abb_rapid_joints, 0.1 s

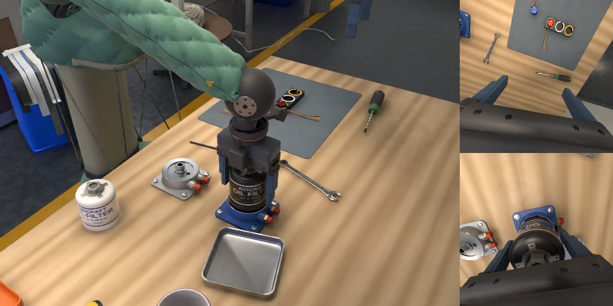R joints -44 136 16 93 126 -56 110, 800 -531 68, 0 0 -100, 100 -8 0, 91. L joints 105 6 -89 65 102 -98 60, 886 -151 289, 0 0 -100, 0 100 0, 110. Torso joints 540. Camera 1061 -1095 624, -37 70 -61, 89 46 -1
T_ROB_R: MoveAbsJ [-44.0,135.6,15.6,92.6,125.8,-55.5,110.3], vmax, fine, tool0;
T_ROB_R: g_MoveTo 90.5;
T_ROB_L: MoveAbsJ [104.6,6.0,-88.9,64.9,101.7,-98.1,59.9], vmax, fine, tool0;
T_ROB_L: g_MoveTo 110.0;
Set_torso [539.5];

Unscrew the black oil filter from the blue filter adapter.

T_ROB_R: MoveAbsJ [-42.6,140.0,10.1,92.7,132.2,-51.8,136.5], vmax, fine, tool0;
